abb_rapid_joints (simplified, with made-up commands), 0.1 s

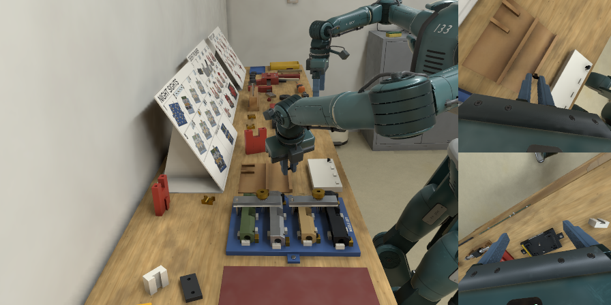R joints 115 71 -119 117 -85 83 -129, 390 -330 123, 0 0 -100, 15 99 0, 110. L joints 88 50 -105 104 -80 51 -14, 459 136 46, 6 -44 -90, -88 -44 16, 13. Torso joints 416. Base. Camera 387 1065 510, 22 -89 -41, -98 -21 -6
T_ROB_R: MoveAbsJ [115.3,71.4,-118.8,116.6,-85.2,82.5,-128.7], v10, fine, tool0;
T_ROB_R: g_MoveTo 110.0;
T_ROB_L: MoveAbsJ [88.2,49.5,-105.4,103.7,-79.9,51.3,-13.6], v10, fine, tool0;
T_ROB_L: g_MoveTo 13.4;
Set_torso [416.1];
Set_base [0.0,0.0,0.0];

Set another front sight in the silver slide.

T_ROB_R: MoveAbsJ [115.1,71.4,-118.9,116.6,-85.4,82.3,-128.7], v10, fine, tool0;
T_ROB_L: MoveAbsJ [91.8,47.9,-108.4,103.7,-81.2,53.7,0.9], v150, fine, tool0;
T_ROB_L: g_MoveTo 12.1;
Set_torso [418.0];
Set_base [0.0,0.2,0.0];
